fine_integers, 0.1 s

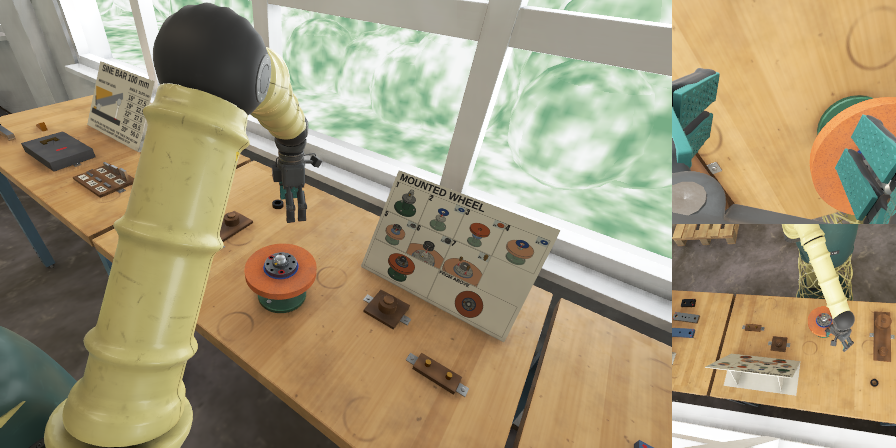R 790 -110 175, 0 -1 -100, -82 -58 1, 100. Base. Camera 49 -471 760, 75 24 -61, 34 -94 5
78993,-11010,17531,27834,-14420,4,10042,0,0,0

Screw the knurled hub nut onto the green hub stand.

82538,-8330,15703,30080,-9132,45,10042,20,0,3
